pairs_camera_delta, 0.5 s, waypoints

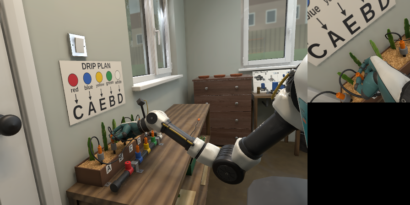R -185 155 776, -76 51 -40, -48 -3 87, 1, tips 16 35 106, 19 57 109, 6 45 62, -10 44 56, -23 42 51. Base. Camera 409, -8 -98 -18

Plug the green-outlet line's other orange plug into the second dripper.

position x=+3 y=+13 z=+1 rotation rx=+1.7 ry=-0.3 rz=+1.1 grip=-1 thumb thumb_x=+3 thumb_y=+18 thumb_z=-10 index index_x=+3 index_y=-18 index_z=-12 middle middle_x=+0 middle_y=+0 middle_z=+0 ring ring_x=+1 ring_y=+0 ring_z=-1 little little_x=+1 little_y=+0 little_z=+0 | base forward=+0 left=+0 turn_left=+0.0
